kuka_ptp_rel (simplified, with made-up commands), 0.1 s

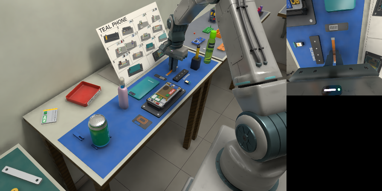R joints 40 44 -2 91 2 45 -128, 482 -373 753, 0 1 -100, 100 -9 0, 8. Torso joints 404. Base. Camera 120 431 1359, 41 -62 -67, -84 -55 0

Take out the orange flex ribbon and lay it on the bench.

PTP_REL {A1 -0.02, A2 0.05, A3 -0.01, A4 -0.07, A5 0.00, A6 0.04, A7 0.01}
GRIP(0.3)
